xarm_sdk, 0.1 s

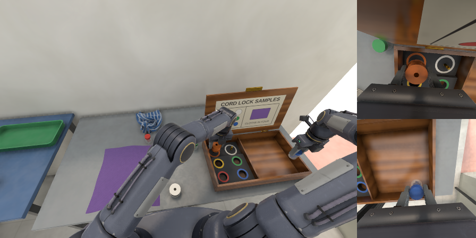R 321 -610 935, 0 0 -100, 0 -100 0, 33. L 444 -270 877, 0 0 -100, 0 -100 0, 51. Base. Head -8 47. Camera 51 -14 1545, 67 -9 -73, -14 -99 0
right.set_servo_cartesian([321.0, -610.1, 935.1, -179.9, 0.2, -0.1])
right.set_gripper_position(254)
left.set_servo_cartesian([444.2, -270.2, 877.1, 180.0, 0.1, 0.0])
left.set_gripper_position(394)
base.move(0.0, 0.0, 0.0)
head.move(-7.9, 47.1)

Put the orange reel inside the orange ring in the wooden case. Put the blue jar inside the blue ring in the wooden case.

right.set_gripper_position(207)
left.set_servo_cartesian([444.9, -270.3, 874.5, 180.0, -0.1, 0.0])
left.set_gripper_position(355)
base.move(-0.1, -0.1, 0.0)
head.move(-8.1, 47.0)
